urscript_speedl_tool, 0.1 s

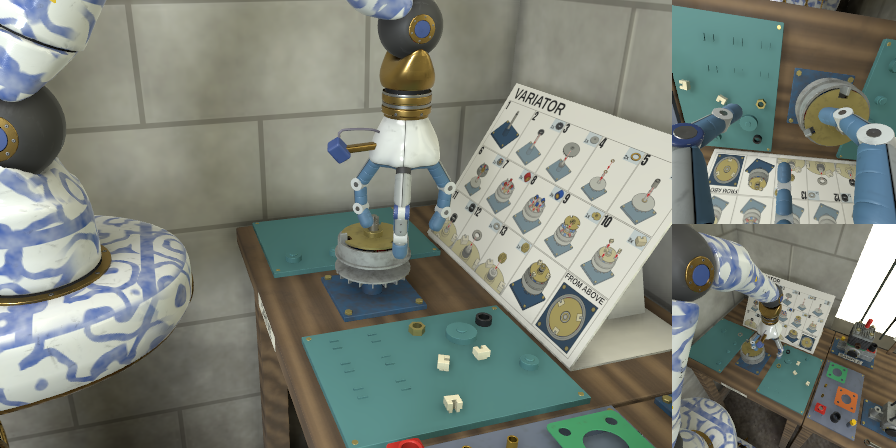R 84 325 740, 0 100 0, 11 0 99, 93, tips 0 -60 147, 45 26 146, -45 26 146. Base. Camera 1265, 0 40 92, 100 0 0

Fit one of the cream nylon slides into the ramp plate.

speedl(in_tool([-0.071, -0.100, 0.071, -0.01, 0.01, 0.59]), a=5)
rq_move(122)
set_thumb([0.000, 0.031, -0.001])
set_index([-0.032, -0.018, -0.001])
set_middle([0.032, -0.018, -0.001])
set_base([0.000, 0.000, 0.00])
